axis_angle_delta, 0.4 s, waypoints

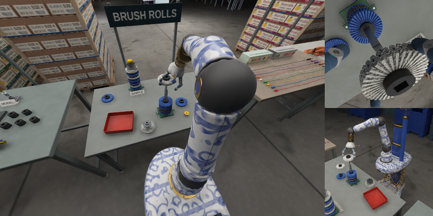R 522 -72 316, 33 19 -93, 80 47 38, 103, tips 0 -54 148, 56 25 146, -58 25 147. Base. Head -17 50. Camera 14 129 723, 61 -19 -77, -29 -96 0

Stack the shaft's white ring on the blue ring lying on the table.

position: 3.6 -13.1 -0.7; rotation: -0.46 0.89 0.03 2.4; gripper: 8.8; thumb: 0.0 0.0 0.0; index: -2.1 -0.4 0.0; middle: 2.0 -0.4 0.1
base: 0.0 0.0 0.0
head: 0.1 0.0
